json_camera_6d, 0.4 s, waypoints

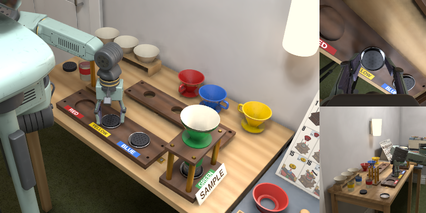R -169 38 1314, -6 78 63, 100 5 3, 66. Base. Camera 906, 6 -78 -62
{"arm": {"position": [-0.169, 0.038, 1.314], "rotation": [0.004, -0.626, 0.780, 0.998, 0.048, 0.033], "gripper": 0.066}, "base": [0.000, 0.000, 0.000]}

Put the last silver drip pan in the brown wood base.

{"arm": {"position": [-0.177, 0.008, 1.300], "rotation": [-0.005, -0.626, 0.779, 0.998, 0.042, 0.040], "gripper": 0.066}, "base": [0.000, 0.000, 0.000]}
